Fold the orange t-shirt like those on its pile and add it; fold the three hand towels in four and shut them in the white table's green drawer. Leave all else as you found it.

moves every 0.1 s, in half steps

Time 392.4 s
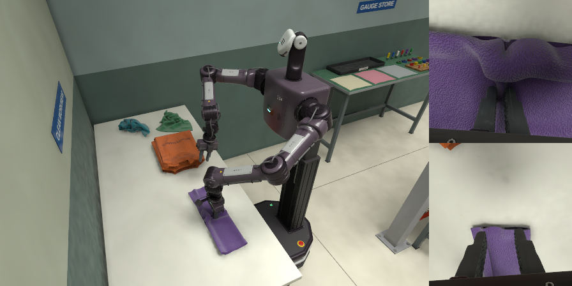C537 R479740531476596490589526537032e490645606 L495776465500600500459500591009e556674439

L502450499500500500497
L504434503500500500497
L505428502500500500497
L504428500500500500497e499458485
L503428501501500502497e494448487
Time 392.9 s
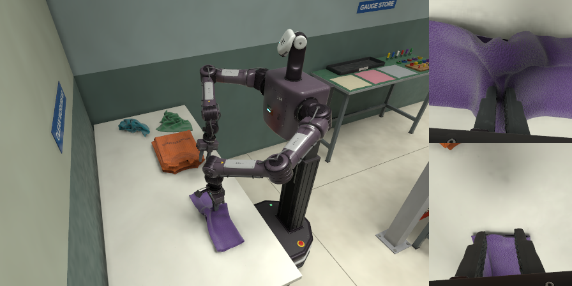C537 R479739531476596490589526537032e490645606 L495759465500600500459500591009e558666434

L504430503499500503497e498436486
L508430503496502506500e499434487
L510430502497502508497e505436487
L511430506497502508500e509440487
L514432507495502509497e514444487
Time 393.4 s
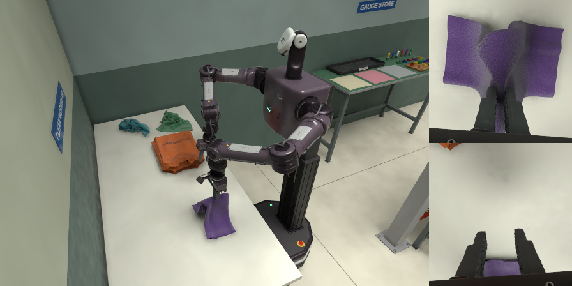C537 R479740531476596490589526537032e490644606 L497740465493600497460500591009e560648429

L516432506496500511500e514444491
L516430506496500511500e518442492
L517430508496502506500e514438498
L517434508497504504500e511434506
L517446508499504503500e511442508
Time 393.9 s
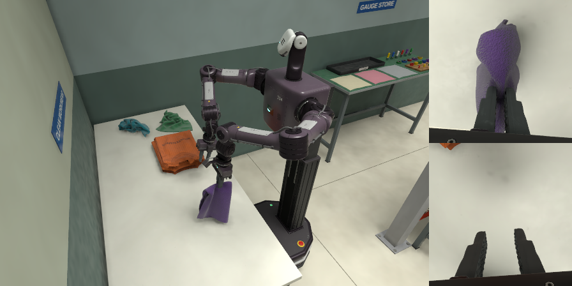C537 R479739531476596490589526537032e490645606 L501722467485599494461500592009e565631427

L514464507499502503500e510458507
L508480503e504478505
Le499494503
hold
hold
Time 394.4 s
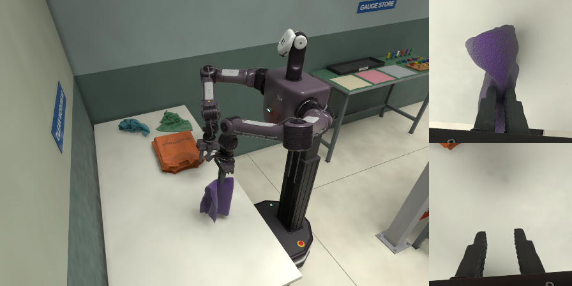C537 R479739531476596490589526537032e490645606 L502717467484599493461500592009e567625427

hold
hold
hold
hold
hold
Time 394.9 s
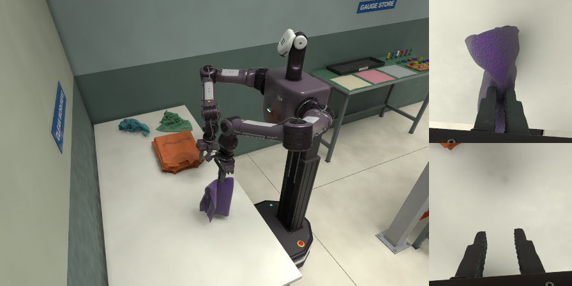C537 R479739531476596490589526537032e490645606 L502717467484599493461500592009e567625427

hold
hold
hold
hold
hold
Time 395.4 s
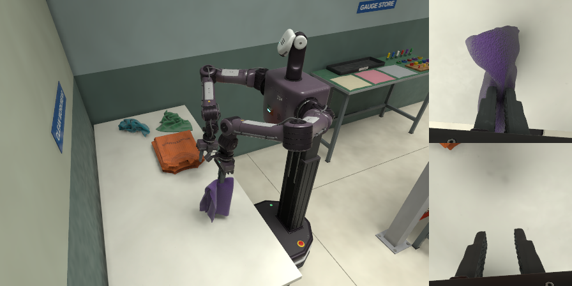C537 R479739531476596490589526537032e490645606 L502717467484599493461500592009e567625427

hold
hold
L503498501500500500497
L503498501500500500497
hold
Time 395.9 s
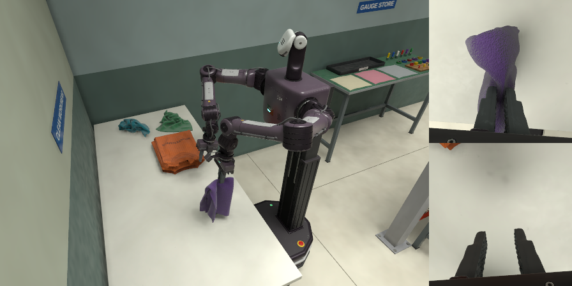C537 R479739531476596490589526537032e490645606 L502717467485599493461500592009e567625427

hold
L503498501500502500497
hold
L503498501501500502497
L503498501501500502497
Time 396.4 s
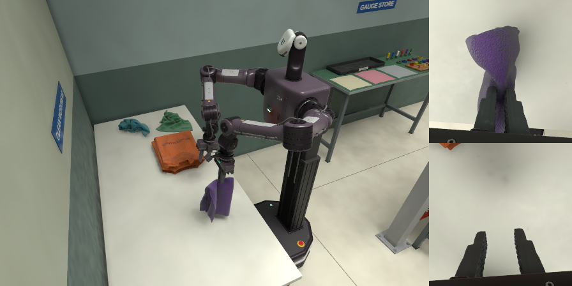C537 R479739531476596490589526537032e490645606 L502717467484599494462500592009e567625427

L503498501500500500497
L503498501500500500497
hold
hold
hold
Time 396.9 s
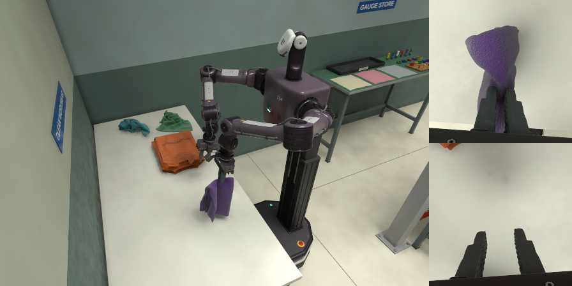C537 R479739531476596490589526537032e490645606 L502717467484599494461500592009e567625427

hold
hold
hold
hold
hold
hold
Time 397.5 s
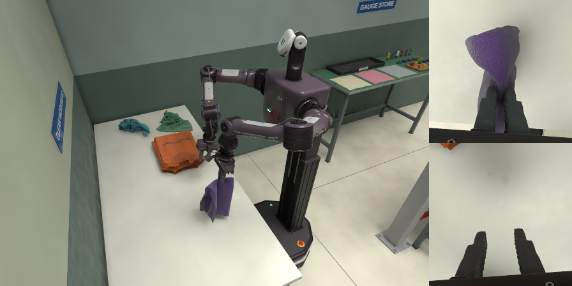C537 R479739531476596490589526537032e490645606 L502717467484599494461500592009e567625427

hold
hold
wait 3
L509488496
L518474487499500503500
L534462478
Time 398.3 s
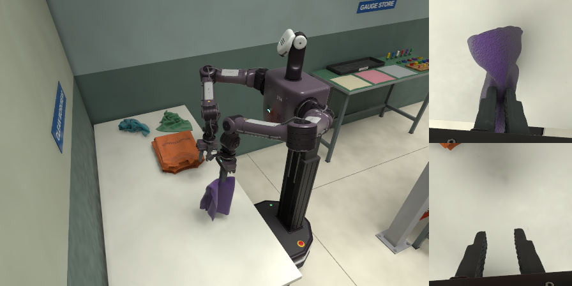C537 R479740531476596490589526537032e490645606 L505713465483598493461500592009e570624426

L545456472497502504500e551472483
L552456469e561466485
L555462467499500503500e566482480
L557468467e569500477
L558474464498502501500e570498480
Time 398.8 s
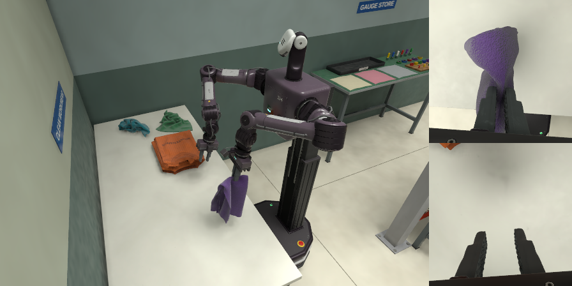C537 R479740531476596490589526537032e490645606 L519703456481598492462500592009e588620420

L559478466e573494486
L563480468500502500500e572506488
L564482468
L563484468499504498500
L562488471
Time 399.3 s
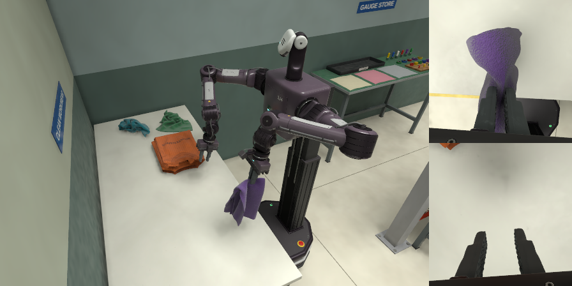C537 R479739530476596490589526537032e490645606 L536698447480598492464500593009e610624415

L557490471e565532496
L548492475498502501500e560514505
L539494484e546500509
L525496493e528496507
L510496498499500498497e505494502
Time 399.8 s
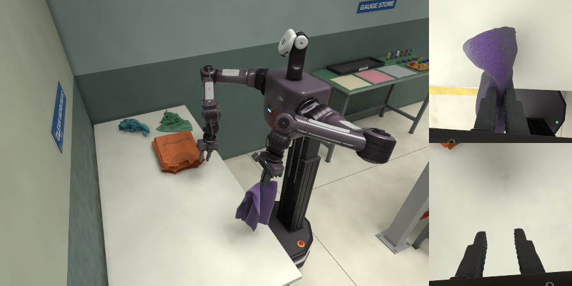C537 R479739530475596490589526537032e490645606 L546697441480598492465500594009e625630416

Le496492500
hold
hold
hold
hold
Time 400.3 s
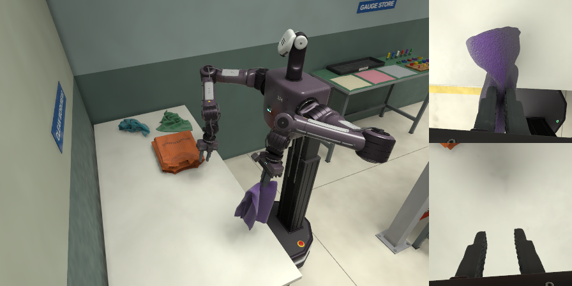C537 R479739530476596490589526537032e490645606 L546697441481598492465501594009e625629416

hold
hold
hold
hold
L502500504
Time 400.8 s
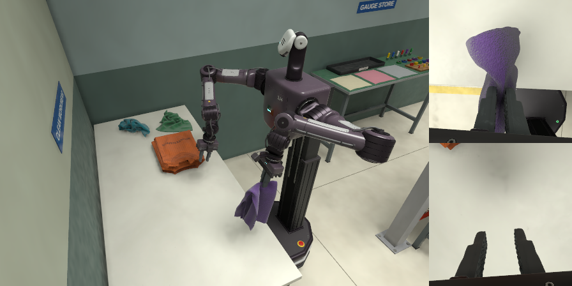C537 R479739530476596490589526537032e490645606 L546697441481598492465501594009e625629416

L503500505
hold
hold
hold
B500499499
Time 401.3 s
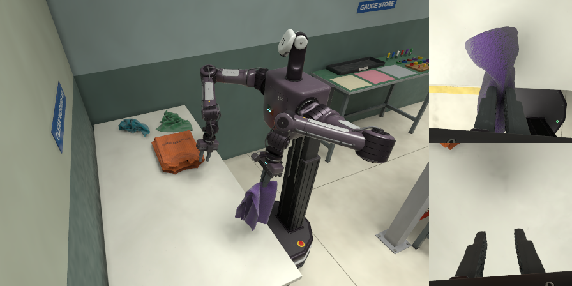C537 R479739530476596490589526537032e490645606 L546698442481598492465501594009e625629416

B502498494
B505495487
B508491479
L495498504500502500497 B510488472
L496496506500502500497 B513485465
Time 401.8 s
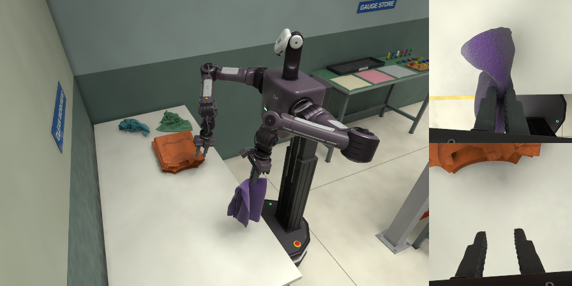C537 R473739542475596492591526531032e490645615 L533698448480598494472501596009e612628417

L501496506500500500497 B515483458
L502498504500500500497 B517480452
L504498503500502500497 B518477447
L504498503498502501497 B520475441
L503496505498500501497 B522473436
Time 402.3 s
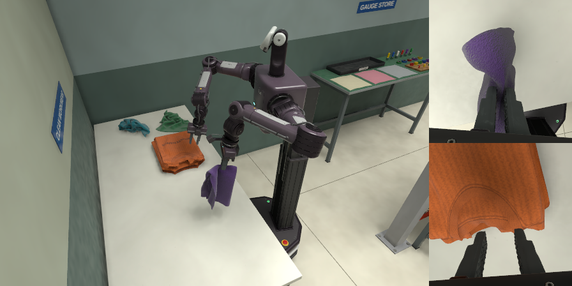C537 R462739576474596497596526512032e492645642 L501697472479598498492501600009e575629425

L503496505500500500497 B524471432
L502498504500500500497 B525469428
L502498504500502500497 B525468424
L504498503500502500497 B526466421
L505496502498500501497 B527465420
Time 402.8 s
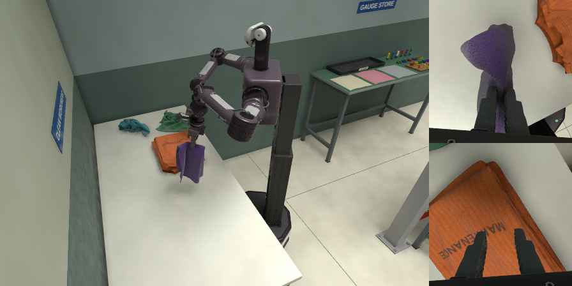C537 R457739627474596505595526484032e505645681 L465698516480598504521500598009e524629449

L505496502498500501497 B528465419
B528465418
L503498501501502502497 B528464417
B527464418
L507498501 B527465419
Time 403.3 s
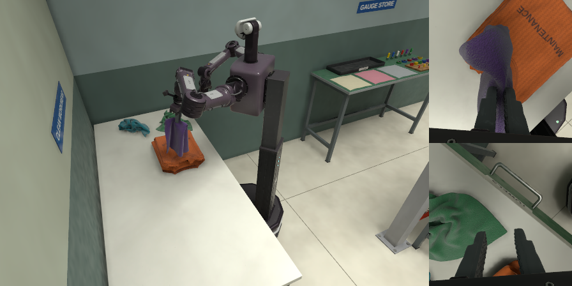C537 R469740682477597513585526455032e531645718 L442698574481598510550501586009e477630491

L507498501500500500500 B526467421
B526468424
L504498498500500500497 B525469427
B523470431
B522472435
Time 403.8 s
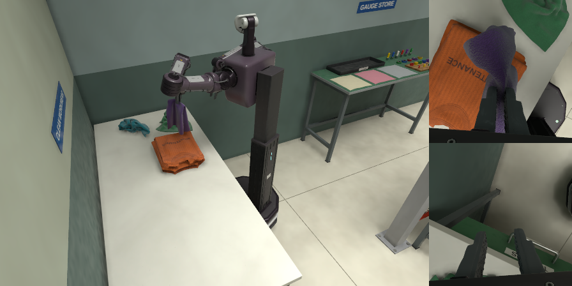C537 R494740725481596518570526433032e564645743 L438698629485598515572501569008e448629541

B521475440
B519477445
B517479452
B515482458
B513485464
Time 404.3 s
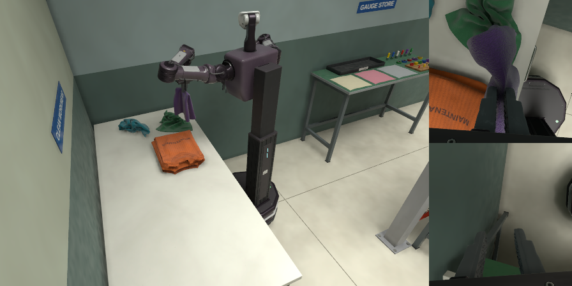C537 R517740750485596522556526421032e591645755 L445697666488598517584501554008e437629580

B510488471
B508491478
B505494485
B502497493
hold
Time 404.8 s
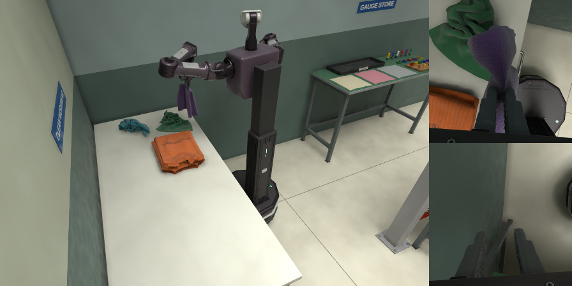C537 R526740757486596523551526418032e602645758 L448697678489598518587501549008e435629595

hold
L501498497
hold
hold
hold
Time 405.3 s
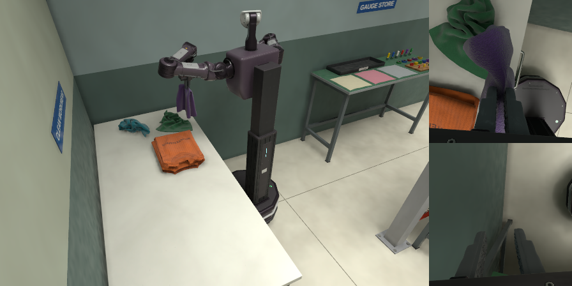C537 R525739757487596523551526418032e601645757 L448697677489598518587501549008e435629595

hold
hold
hold
hold
hold
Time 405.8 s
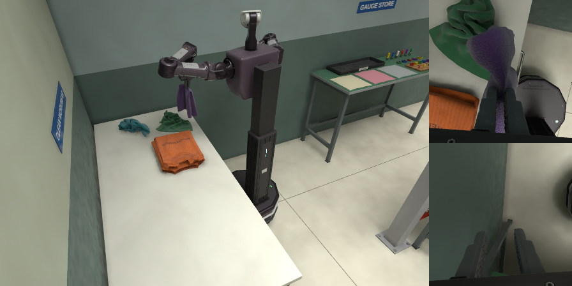C537 R526739757487596523551526418032e602645757 L448697677489598518587501549008e435629595

hold
hold
hold
hold
hold
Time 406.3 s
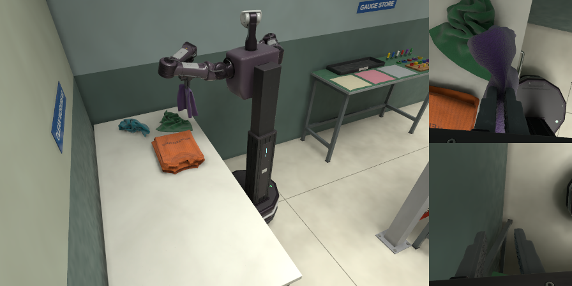C537 R526739757487596523551526418032e602645758 L448697677489598518587501549008e435629595

hold
hold
hold
hold
hold
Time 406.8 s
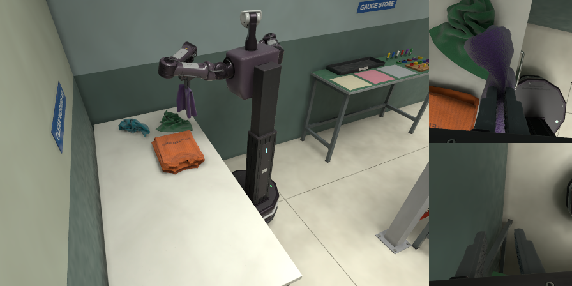C537 R526739757487596523551526418032e602645758 L448697677489598518587501549008e435629595

hold
hold
hold
hold
hold
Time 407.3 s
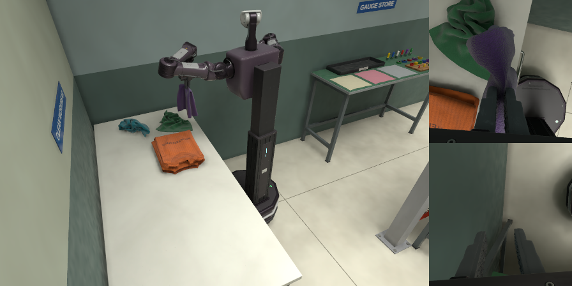C537 R526739757487596523551526418032e602645757 L448697677489598518587501549008e435629595

hold
hold
hold
hold
hold
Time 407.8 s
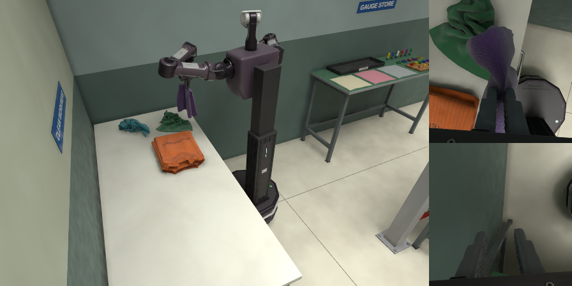C537 R526739757487596523551526418032e602645757 L448697677489598518587501549008e435629595

hold
hold
hold
hold
R498506492502494504500
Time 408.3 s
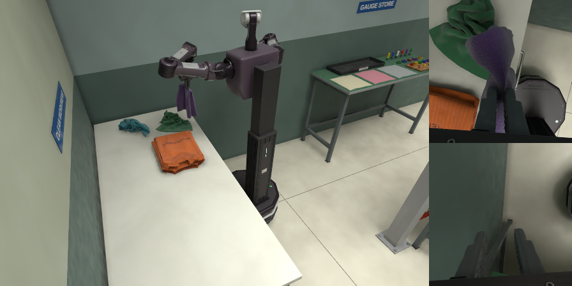C537 R525740757486596523551527418032e602645757 L448697677489598518587501549008e435629595

R495512485502486508500
R492520477503478512500
R486524471505472515503
R484528466506470517500
R483530464506470517500
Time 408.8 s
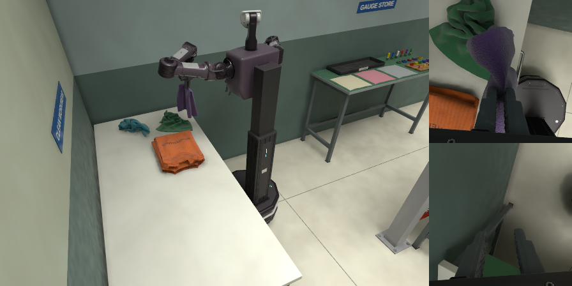C537 R521746749469593521565537433032e607649757 L448697677489598518587501549008e435629595

R480530463506468517500
R479530464504468518500
R480530461504470518500e512518497
R480532461506470517500e504518498
R476532458506468517500e501526497
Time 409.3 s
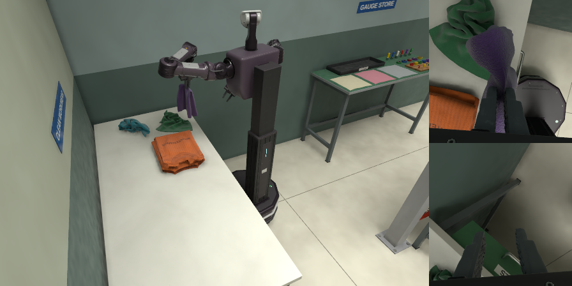C537 R515755739450586514574550456035e611655756 L448697677489598518587501549008e435629595

R476532458506468517500
R476532458504470518500
R475536456504470518500
R471540452506470517500e485550492
R466544445506468517500e484564485
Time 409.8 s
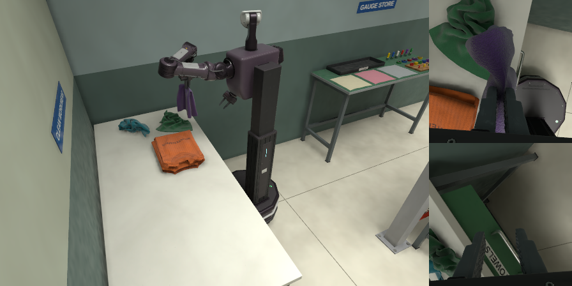C537 R507766727435576501575564481035e608666755 L448697677489598518587501549008e435629595

R462552438503468516500e470564483
R457558432504470518500e449560482
R453560432506470517500
R450560431505470515500e445566468
R450558431505472515500e452570459
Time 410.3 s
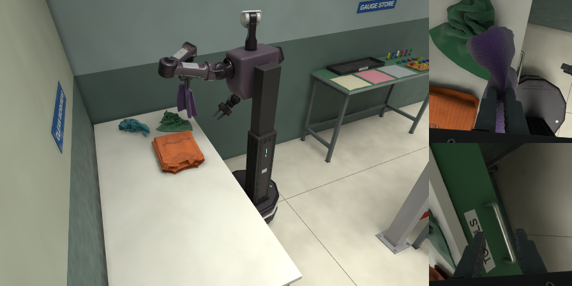C537 R494782709427566484566575505035e596683748 L448698677489598518587501549008e435629595

R453558432503474516500
R451558433502474514500
R452556436503476512500
R460544448503480512500
R474532464503486507500
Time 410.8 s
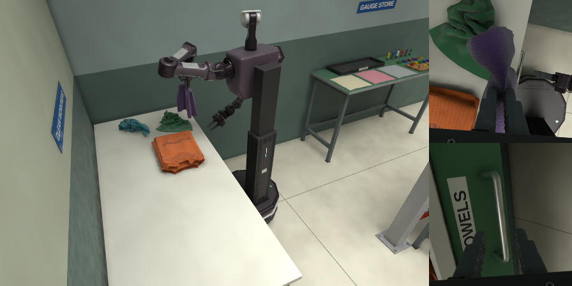C537 R482796694424558470555581520035e581698735 L448697677489598518587501549008e435629595

R489516481502492504500
hold
hold
hold
hold
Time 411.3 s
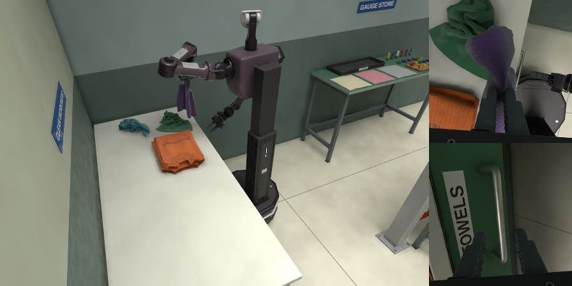C537 R480798692424557468553582522035e578700732 L448697677489598518587501549008e435629595

hold
hold
hold
R502498499
hold
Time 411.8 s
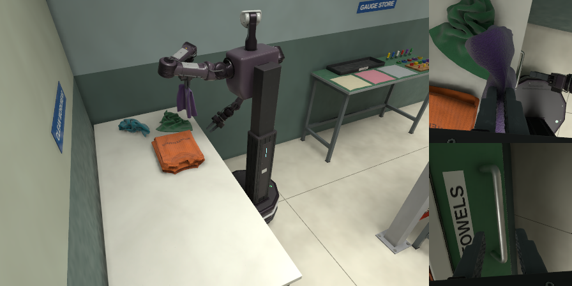C537 R480798691424557468553582522035e578700732 L448697677489598518587501549008e435629595

hold
hold
hold
hold
hold
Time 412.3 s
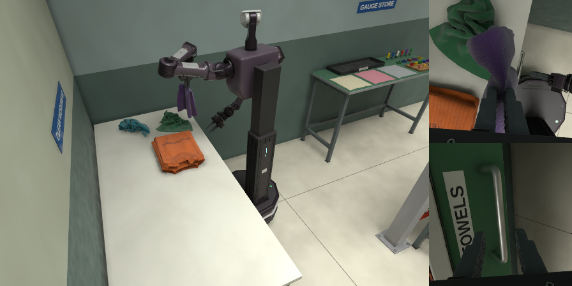C537 R480798691424557468553582522035e578700732 L448697677489598518587501549008e435629595

R494506496
R482516491
R469524486
R461528483500502500500
R458530482
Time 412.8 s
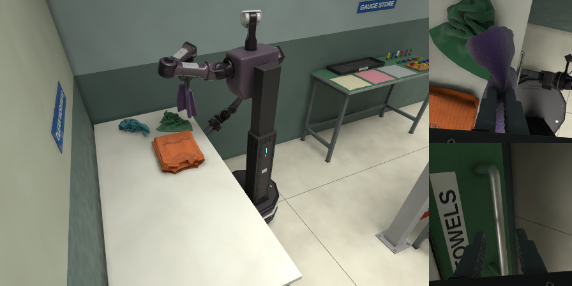C537 R472804688424557468553582522035e572704724 L448697677489598518587501549008e435629595

R461530483
R470524488502500499500
R478516490
R489506496
R499500498
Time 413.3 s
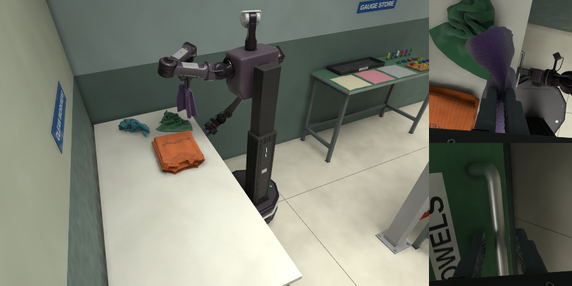C537 R465809686425558469553582522035e564708711 L448697677489598518587501549008e435629595

hold
hold
R502498499500500500492
hold
hold
